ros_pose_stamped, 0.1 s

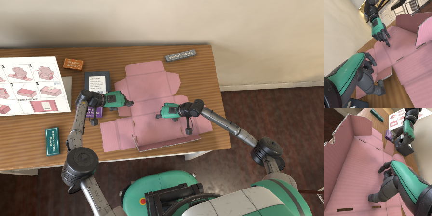R 472 -34 16, 2 0 -100, 35 94 1, 53, tips 15 -2 124, 14 88 125, 6 44 65, -10 42 58, -22 41 53. L 561 164 43, 1 -28 -96, 0 96 -28, 30, tips 16 -16 107, 16 -77 107, 6 -44 74, -10 -40 66, -21 -39 60. Base. Camera 203 191 1105, 28 -19 -94, -23 -97 13
right_pose: {position: {x: 0.4715, y: -0.0338, z: 0.0161}, orientation: {x: 0.177, y: 0.984, z: 0.003, w: 0.012}}
right_gripper: {position: 0.0530}
right_thumb: {thumb_x: 0.0147, thumb_y: -0.0018, thumb_z: 0.1238}
right_index: {index_x: 0.0144, index_y: 0.0883, index_z: 0.1249}
right_middle: {middle_x: 0.0062, middle_y: 0.0441, middle_z: 0.0647}
right_ring: {ring_x: -0.0102, ring_y: 0.0424, ring_z: 0.0576}
right_little: {little_x: -0.0219, little_y: 0.0408, little_z: 0.0527}
left_pose: {position: {x: 0.5615, y: 0.1638, z: 0.0426}, orientation: {x: 0.000, y: 0.990, z: -0.140, w: 0.004}}
left_gripper: {position: 0.0299}
left_thumb: {thumb_x: 0.0163, thumb_y: -0.0155, thumb_z: 0.1070}
left_index: {index_x: 0.0162, index_y: -0.0773, index_z: 0.1074}
left_middle: {middle_x: 0.0062, middle_y: -0.0435, middle_z: 0.0744}
left_ring: {ring_x: -0.0097, ring_y: -0.0405, ring_z: 0.0662}
left_little: {little_x: -0.0213, little_y: -0.0392, little_z: 0.0597}
base: {forward: 0.0000, left: 0.0000, turn_left: 0.000}

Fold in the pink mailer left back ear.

right_pose: {position: {x: 0.4688, y: -0.0388, z: -0.0047}, orientation: {x: 0.175, y: 0.984, z: 0.003, w: 0.007}}
right_gripper: {position: 0.0376}
right_thumb: {thumb_x: 0.0149, thumb_y: 0.0089, thumb_z: 0.1249}
right_index: {index_x: 0.0155, index_y: 0.0828, index_z: 0.1254}
right_middle: {middle_x: 0.0062, middle_y: 0.0441, middle_z: 0.0654}
right_ring: {ring_x: -0.0106, ring_y: 0.0419, ring_z: 0.0580}
right_little: {little_x: -0.0216, little_y: 0.0408, little_z: 0.0528}
left_pose: {position: {x: 0.5621, y: 0.1405, z: 0.0589}, orientation: {x: 0.003, y: 0.982, z: -0.188, w: 0.001}}
left_gripper: {position: 0.0267}
left_thumb: {thumb_x: 0.0159, thumb_y: -0.0191, thumb_z: 0.1057}
left_index: {index_x: 0.0163, index_y: -0.0774, index_z: 0.1073}
left_middle: {middle_x: 0.0062, middle_y: -0.0436, middle_z: 0.0745}
left_ring: {ring_x: -0.0098, ring_y: -0.0408, ring_z: 0.0664}
left_little: {little_x: -0.0206, little_y: -0.0392, little_z: 0.0600}
base: {forward: 0.0000, left: -0.0002, turn_left: -0.001}
